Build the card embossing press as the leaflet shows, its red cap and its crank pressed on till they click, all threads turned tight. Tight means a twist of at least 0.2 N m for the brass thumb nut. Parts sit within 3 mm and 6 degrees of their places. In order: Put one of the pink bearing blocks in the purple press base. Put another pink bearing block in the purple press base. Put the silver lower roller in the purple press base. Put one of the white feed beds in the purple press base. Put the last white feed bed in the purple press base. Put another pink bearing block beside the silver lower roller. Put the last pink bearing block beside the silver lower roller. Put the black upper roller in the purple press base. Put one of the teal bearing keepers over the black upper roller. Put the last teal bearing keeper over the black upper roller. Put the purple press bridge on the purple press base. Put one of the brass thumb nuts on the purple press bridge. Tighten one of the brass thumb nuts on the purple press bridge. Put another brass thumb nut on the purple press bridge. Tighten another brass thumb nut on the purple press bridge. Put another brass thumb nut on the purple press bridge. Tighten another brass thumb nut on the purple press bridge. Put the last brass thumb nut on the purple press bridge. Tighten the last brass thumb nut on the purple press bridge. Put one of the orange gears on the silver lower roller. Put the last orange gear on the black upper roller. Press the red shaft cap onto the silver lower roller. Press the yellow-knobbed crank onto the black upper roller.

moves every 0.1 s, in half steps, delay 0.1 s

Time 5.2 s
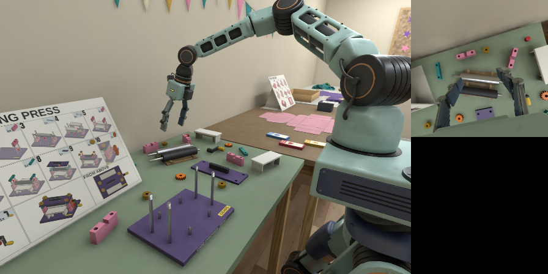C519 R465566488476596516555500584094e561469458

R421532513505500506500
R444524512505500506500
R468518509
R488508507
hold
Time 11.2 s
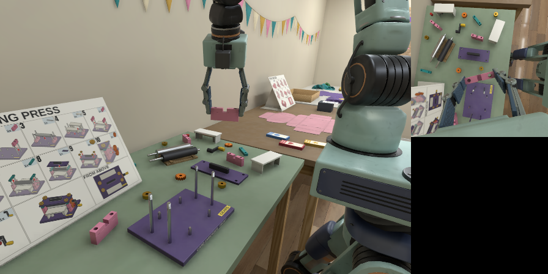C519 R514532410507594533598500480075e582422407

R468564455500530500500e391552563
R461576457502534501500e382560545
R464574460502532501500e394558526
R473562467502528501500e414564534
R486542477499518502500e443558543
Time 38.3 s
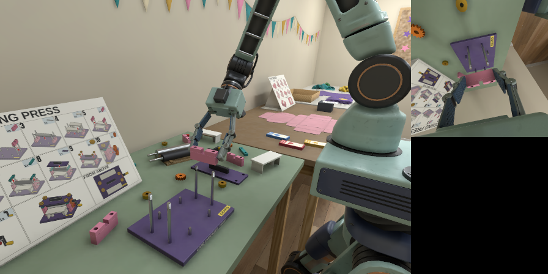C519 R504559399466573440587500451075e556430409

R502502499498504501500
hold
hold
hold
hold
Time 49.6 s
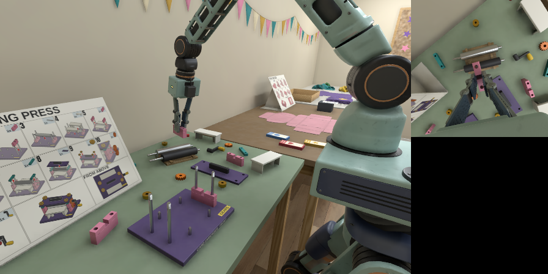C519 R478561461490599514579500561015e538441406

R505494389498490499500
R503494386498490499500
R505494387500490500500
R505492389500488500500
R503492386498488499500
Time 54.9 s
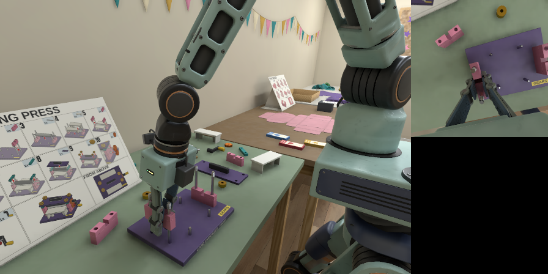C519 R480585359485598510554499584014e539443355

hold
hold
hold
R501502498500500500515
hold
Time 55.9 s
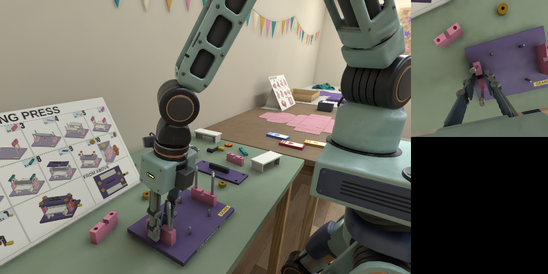C519 R480587359485598510554500584029e538443355

R500462500
R500434500
R501414502
R501404504501498498500
R499406510499496498513
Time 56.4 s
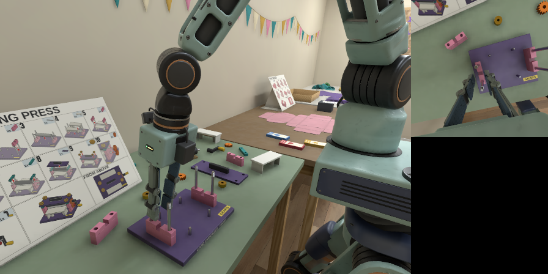C519 R480571359485598509554500584029e546436358

R494428548499486498500
R490460589499474498500
R487482611499470496500
R486494613499470496500
R486502613499470496500
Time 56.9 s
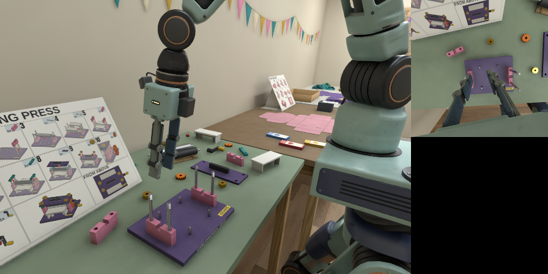C519 R478557377487599505537500593042e553429372

R488508615499468496500
R489512612499468496500
R489516610501470496500
R488520614501470496500
R489520612501470496500
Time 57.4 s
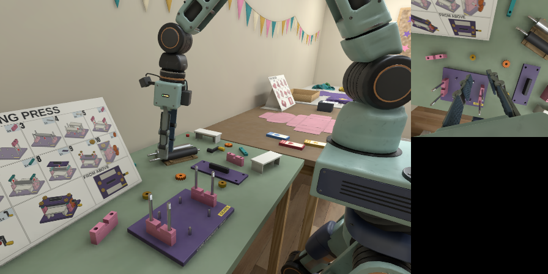C519 R475560408490600501509500600042e547431388

R489520612501470496500
R489520612501468498500
R489520610501468498500
R489520610503470497500
R489520612503470497500
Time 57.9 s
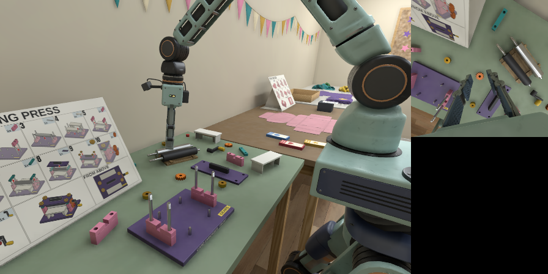C519 R473566438494600498480501598042e539440407

R489522610503470497500
R489522610503470497500
R489524610503470497500
R490526608502470499500
R490526600502472499500
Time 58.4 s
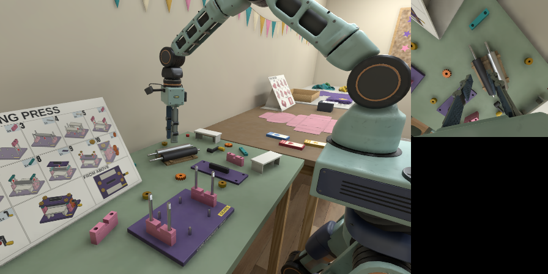C519 R470572468499600499454501589042e534455425

R493524577502480499500
R495520551504486499500
R497510522
R498502508502498501500
hold
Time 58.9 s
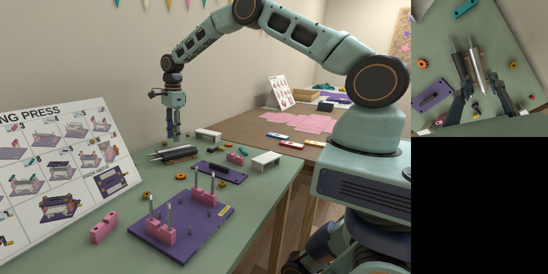C519 R469577483500600500441500581042e531468435

hold
R501506496
R501512496
R501518496500498500500
R501524496
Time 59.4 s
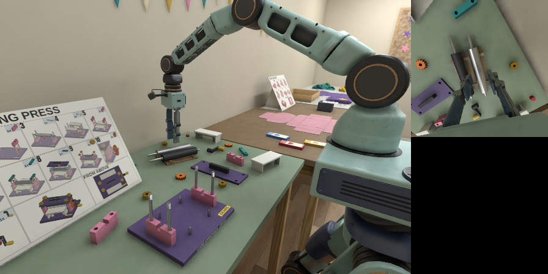C519 R469579482500600500441500581042e531468435

R501536498
R500546500
R500540500
R500528500500500500460
R498514499501500502460
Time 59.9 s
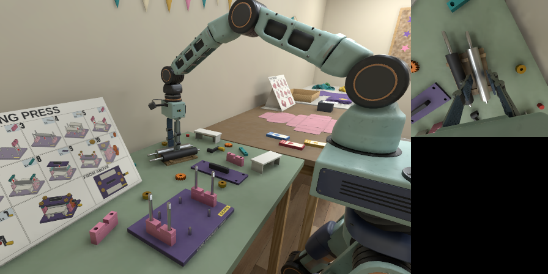C519 R469589482500600500440500580041e529473436

R498506499499500502460
R500500500500500500500
hold
hold
hold
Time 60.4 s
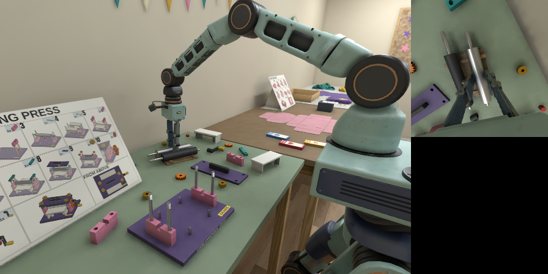C519 R469589482500600500440500580031e529474436

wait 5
R502482501
R502462501500502500500
R501436496500506500500
R502426486500512500500
R504436472500524500500e507448464
R510456461500534500500
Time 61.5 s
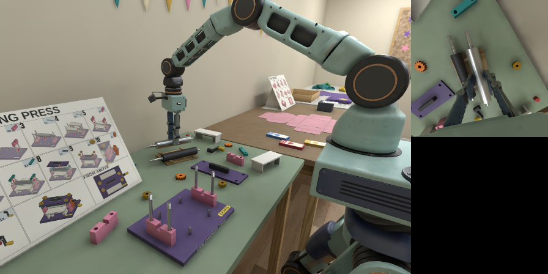C519 R469577480499600500446500584031e532464432

R510468455500536500500
R510470453498538499500
R510472453498538499500
R509472450498538499500
R511472451501538498500
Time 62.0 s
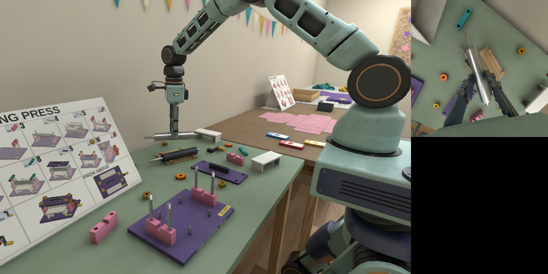C519 R472569468499600500479500598031e534452421

R510474453501538498500
R510476453498538499500
R511476449498538499500
R511476449498538499500
R511478449500538500500
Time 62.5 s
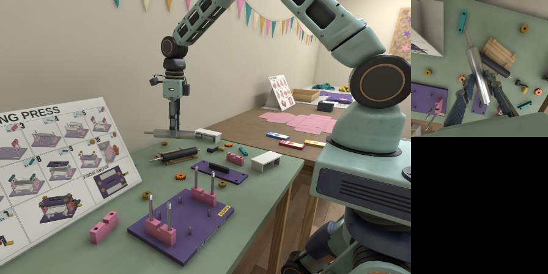C519 R474563456500600500512500599031e536446413

R511480449500538500500
R512482447499538498500
R511484449499538498500
R511486449498536499500
R512486447498536499500
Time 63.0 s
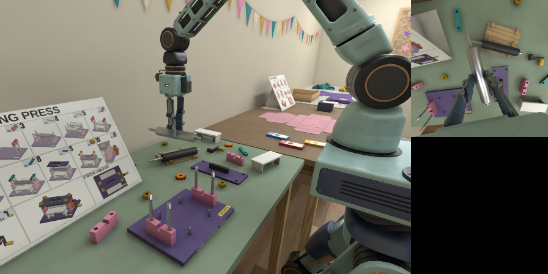C519 R477558442500600501546499589031e539439402

R512486447500538500500
R512488447500538500500
R511488449498538499500
R512490447498538499500
R513492445499538498500
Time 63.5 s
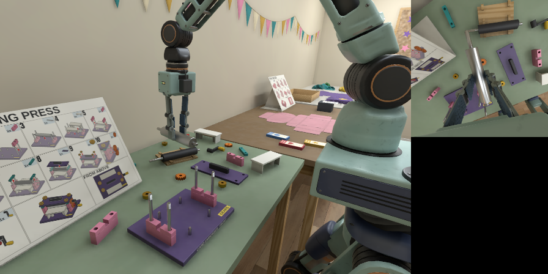C519 R480556428500600500574500567031e543434393

R512492447501538498500
R512492447500538500500
R513494445500538500500
R512494447498538499500
R510496447498538499500
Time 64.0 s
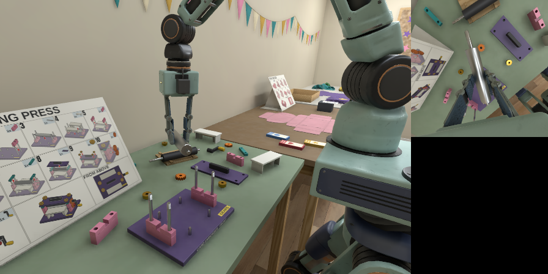C519 R483554413500600500593500536031e548431384

R510498447500538500500
R513502445501538498500
R513504445499538498500e510496467
R511504449498538499500
R511504449500538500500
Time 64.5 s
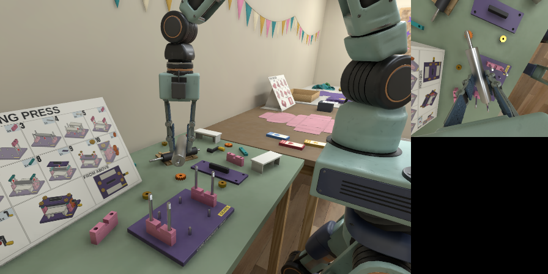C519 R486555399501600500600499501031e551429377

R512506447500538500500
R512508447500538500500
R511512449500538500500
R511516449498538499500
R511526457498534499500
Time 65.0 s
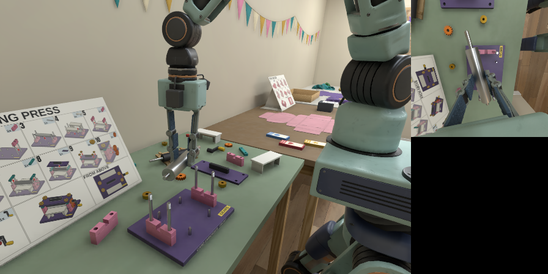C519 R489557385500600500594500465031e553429369

R508538467500530500500
R503554482500518500500
R500564494
R499554502
R502536501500500500500
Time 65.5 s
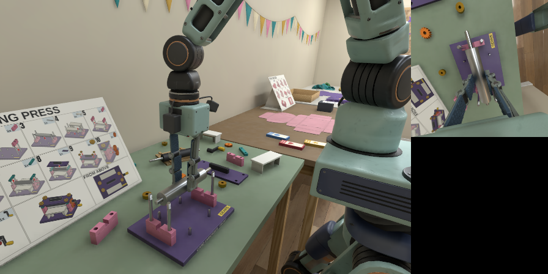C519 R490570378500600500584500446031e547433364

R502514501
R500502500
hold
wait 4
R502498499
R502502499
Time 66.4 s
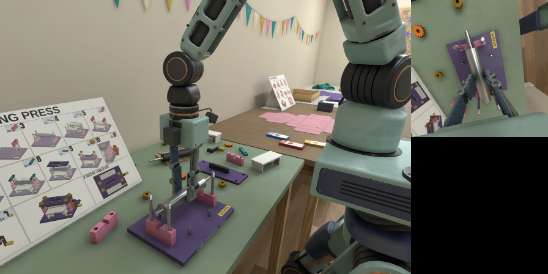C519 R490575378500600500584500446031e543436363

R502506499
R502510501
R500514500
R500520500
R500528500
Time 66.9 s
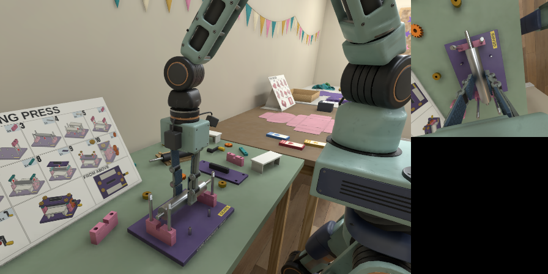C519 R491579378500600500584500446031e541438363

R500532500
R500522500
R500512500
R501504498
hold
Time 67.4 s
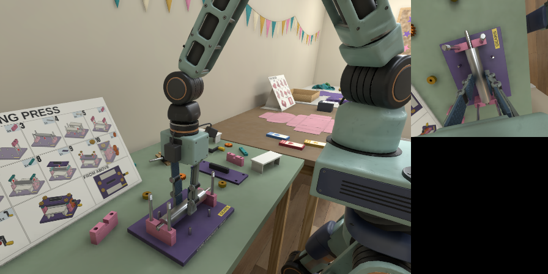C519 R491584378501600500584500446031e537441363

hold
R501506498500500500510
R501506498500500500509
hold
hold
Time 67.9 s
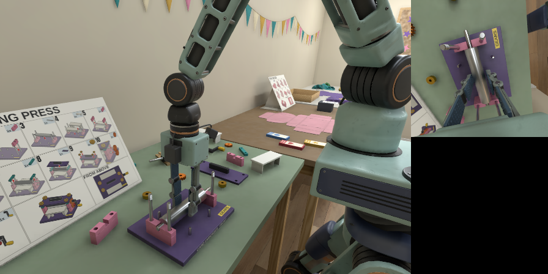C519 R491585377500600501584500446040e537441363

hold
hold
R500486500
R500468500
R502442501
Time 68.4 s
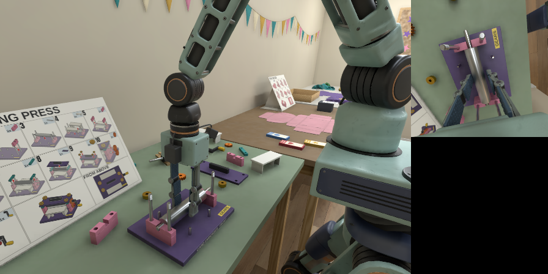C519 R491584377500600500584500446040e538440363

R501422502
R503412503
R509416511500494500540
R529448540498482499540
R551486572498470499540
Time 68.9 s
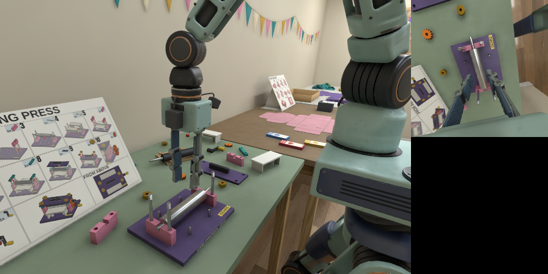C519 R492564378500600500585500448040e552430365

R563506588498462501540
R565510587498460501540
R565510587498462499540
R562510586500462500540
R562510584500462500537
